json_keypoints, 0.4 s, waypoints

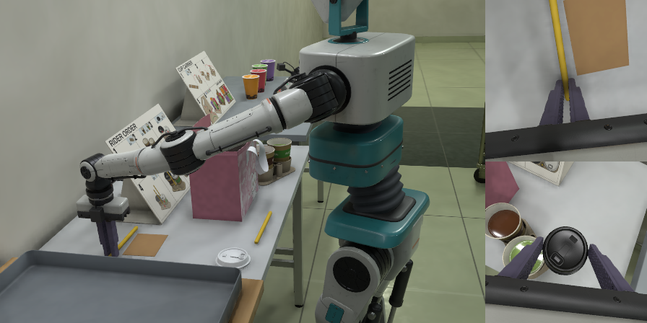R 536 -393 165, 44 35 -83, 63 -78 1, 85. L 572 418 14, 2 -6 -100, -95 -33 0, 10. Base. Camera -485 1319 775, 52 -77 -36, -84 -54 -5
{"right": {"points": [483.6, -434.0, 264.5, 503.5, -351.5, 164.6, 569.2, -433.6, 165.3]}, "left": {"points": [569.7, 424.9, 133.6, 558.2, 412.9, 13.8, 586.8, 422.8, 13.9]}, "base": [0.0, 0.0, 0.000]}

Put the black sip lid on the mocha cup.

{"right": {"points": [481.4, -378.3, 278.7, 506.4, -295.7, 180.4, 567.4, -380.6, 180.1]}, "left": {"points": [569.8, 424.9, 133.6, 559.3, 413.2, 13.8, 585.9, 422.4, 13.8]}}
